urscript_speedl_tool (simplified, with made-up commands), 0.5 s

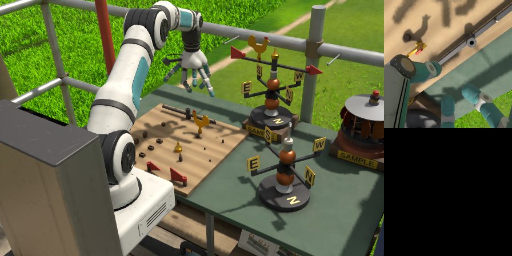R -27 721 1406, 1 100 -1, 63 0 78, 36, tips 0 -26 147, 112 -37 129, 15 21 146, -16 21 147, -112 -36 129. Base. Camera 901, -3 54 84, 100 5 0

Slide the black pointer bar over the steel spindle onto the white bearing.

speedl(in_tool([0.089, 0.023, 0.159, 0.00, 0.00, -0.12]), a=5)
rq_move(196)
set_thumb([0.000, 0.000, 0.000])
set_index([0.000, 0.000, 0.000])
set_middle([0.000, 0.000, 0.000])
set_ring([0.000, 0.000, 0.000])
set_little([0.000, 0.000, 0.000])
set_base([0.000, 0.000, 0.000])
